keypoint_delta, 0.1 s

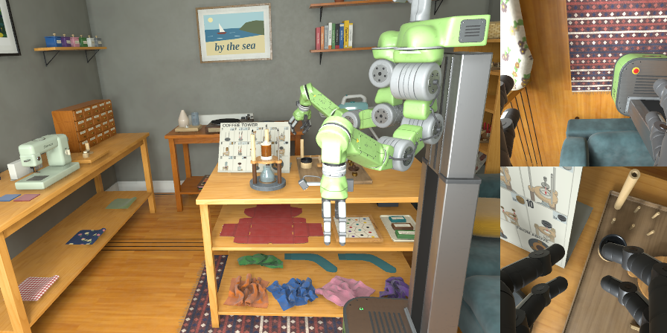R 243 441 1990, -14 87 48, 96 0 28, 34, tips 18 -25 147, 18 25 146, -18 25 147, -18 -25 147. L 198 466 892, -1 100 0, 14 0 99, 126, tips 18 74 147, 18 -74 147, -18 -74 147, -18 74 147. Base. Camera 685, -2 31 95, 100 5 0

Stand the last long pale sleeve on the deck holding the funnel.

R527522541505496512497496507t500500500i500500500m500500500r500500500 L500500500500500500500499500
